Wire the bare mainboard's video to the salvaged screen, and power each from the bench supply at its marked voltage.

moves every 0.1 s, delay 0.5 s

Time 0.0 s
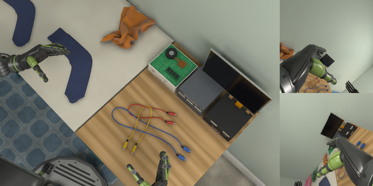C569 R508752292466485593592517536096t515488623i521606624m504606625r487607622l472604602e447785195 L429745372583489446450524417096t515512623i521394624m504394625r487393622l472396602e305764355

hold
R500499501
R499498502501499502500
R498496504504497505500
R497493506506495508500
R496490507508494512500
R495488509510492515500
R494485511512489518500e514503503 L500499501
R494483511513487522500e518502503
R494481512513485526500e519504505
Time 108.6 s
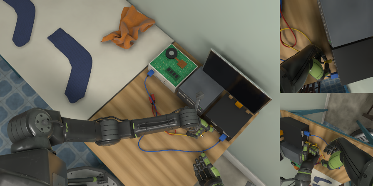C569 R561797303464515592520598492026t515526624i521567625m504567626r488568622l472570609e509757218 L572816332580556478547419466000t517465606i519444608m507455563r490457556l478458551e472777321

L502497504
L504497505
L505496507
L505496508501500499500
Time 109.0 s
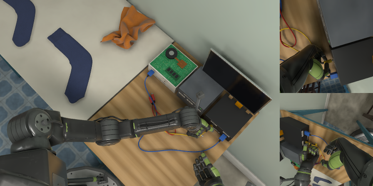C569 R561797303464515592520598492026t515526624i521567625m504567626r488568622l472570609e509757218 L572816333580556478547419466000t517464606i519444608m507455563r490457556l478458551e472777321

L505496509
L506495509
hold
hold
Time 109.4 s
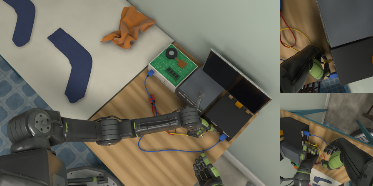C569 R561797303464515592520598492026t515526624i521567625m504567626r488568622l472570609e509757218 L573815333580556477547419466000t517464606i519444608m507455563r490457556l478458551e473776321

hold
hold
L501496503
L500497501
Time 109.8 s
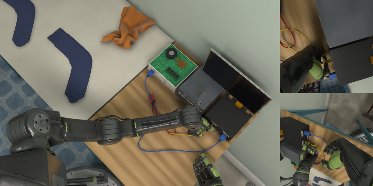C569 R561797303464515592520598492026t515526624i521567625m504567626r488568622l472570609e510757218 L573815334580556477547419465000t515463606i518443608m507455563r490457556l478458551e473776322

L499498499
L498498498t505478486i505522484
L498498498
Lt504480487i504520486
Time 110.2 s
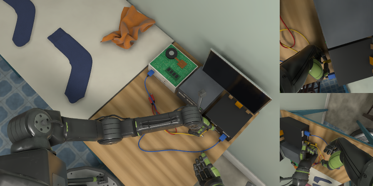C569 R561797303464515592520598492026t515526624i521567625m504567626r488568622l472570609e510757218 L574815334580556478547419465000t515463606i518443608m507455563r490457556l478458551e474775322

Lt503484491i503517490m500500499r500499499
Lt503488494i503513493m500500498l500500499
Lt502490494i502512493m500500499
L500499499t502489494
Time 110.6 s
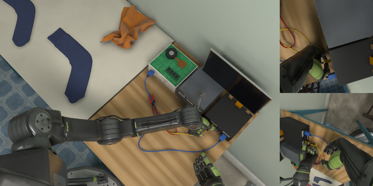C569 R561797304464515592520598492026t515526624i521567625m504567626r488568622l472570609e510757218 L574815334580556478547419465000t516463606i519444608m507455563r490457556l478458551e473776322

L500499500t502489494m500500501r499501500l500500501
L500498500t502493496i502507496m500501503r500502502l501501503
Lt501501500i500498498m500501506r500504504l501503504
Lt501506501i499492499m500502508r500503510l501503507
